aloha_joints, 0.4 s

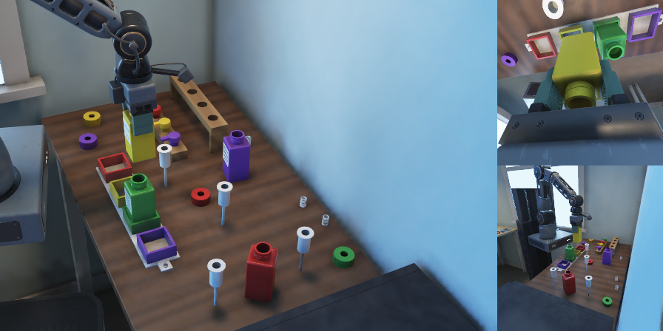R joints -2 -1 129 0 52 -11, 381 12 976, 1 -1 -100, 24 -97 1, 49. Torso joints 458. Base. Camera 338 -1093 1728, 19 76 -62, 98 -21 5
[-0.040, -0.019, 2.244, -0.007, 0.906, -0.197, 0.52, 0.458, 0.000, 0.000, 0.000]

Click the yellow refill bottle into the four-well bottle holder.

[-0.103, 0.045, 2.424, 0.002, 0.666, -0.145, 0.40, 0.458, 0.000, 0.000, 0.000]
